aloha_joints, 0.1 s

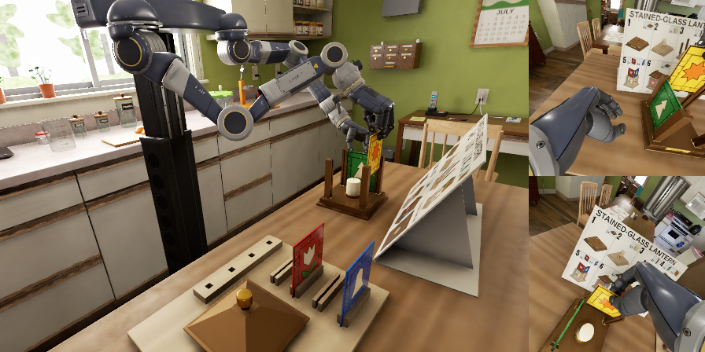R joints -21 55 -19 63 -7 -82 46, 636 66 222, 8 13 -99, 99 -14 6, 0, tips 16 39 123, 24 52 124, 9 51 125, -10 40 62, -19 35 59. L joints 63 82 -129 84 40 5 100, 551 245 98, 15 -66 -73, -97 -22 1, 16, tips 15 -31 124, 21 -62 126, 4 -62 125, -12 -63 122, -28 -65 109. Torso joints 699. Base. Camera 751 -760 439, -47 80 -39, 87 49 -5
[1.099, 1.432, -2.249, 1.460, 0.698, 0.080, 1.738, 0.16, 0.015, -0.031, 0.124, 0.021, -0.062, 0.126, 0.004, -0.062, 0.125, -0.012, -0.063, 0.122, -0.028, -0.065, 0.109, -0.359, 0.966, -0.334, 1.094, -0.115, -1.423, 0.805, 0.00, 0.016, 0.039, 0.123, 0.024, 0.052, 0.124, 0.009, 0.051, 0.125, -0.010, 0.040, 0.062, -0.019, 0.035, 0.059, 0.699, 0.000, 0.000, 0.000]

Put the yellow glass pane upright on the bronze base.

[1.100, 1.432, -2.249, 1.460, 0.698, 0.081, 1.738, 0.16, 0.015, -0.031, 0.124, 0.021, -0.062, 0.126, 0.004, -0.062, 0.125, -0.012, -0.063, 0.122, -0.028, -0.065, 0.109, -0.360, 0.906, -0.342, 1.063, -0.140, -1.341, 0.840, 0.00, 0.018, 0.064, 0.112, 0.021, 0.042, 0.119, 0.004, 0.038, 0.118, -0.010, 0.040, 0.061, -0.019, 0.035, 0.059, 0.699, 0.000, 0.000, 0.000]
